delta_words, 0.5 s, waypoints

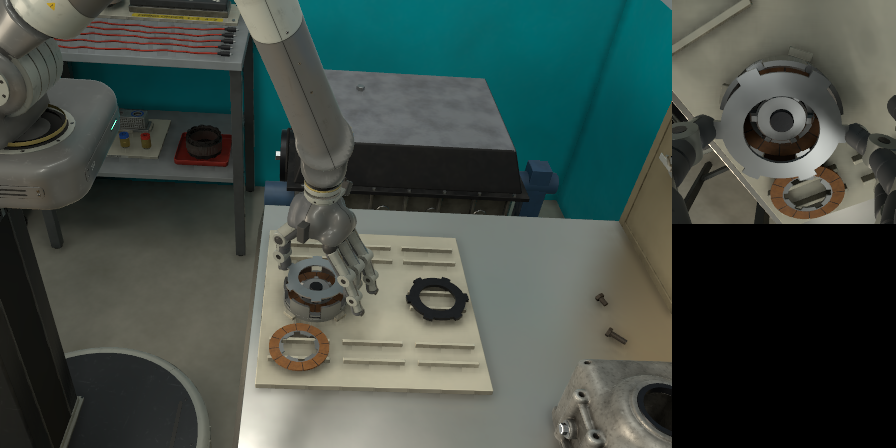R 23 799 848, 1 100 -1, 87 -1 -50, 111, tips 0 -70 176, 30 94 176, 0 64 178, -30 98 175. Base. Camera 873, 4 63 78, 100 -7 0

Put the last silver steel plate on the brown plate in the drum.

R down 15 tipaway 0 close 15t500509501i500501500m500488500r500500500 B500500500
